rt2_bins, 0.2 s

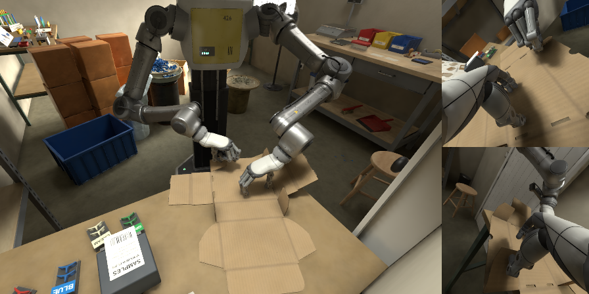R 513 -25 38, 14 28 -95, 44 84 31, 26, tips 15 22 122, 17 81 123, 7 47 80, -11 44 72. L 642 52 18, 7 -1 -100, 0 100 -1, 66, tips 12 -11 134, 25 -95 135, 6 -92 135, -11 -93 131. Base. Camera 1121 -199 618, -76 18 -63, 20 98 3

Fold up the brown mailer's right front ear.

0 129 134 114 128 128 128 190 128 128 128 128 128 128 128 128 128 128 128 128 128 128 128 128 128 128 96 128 128 128 128 128 128 128 128 128 128 128 128 128 128 128
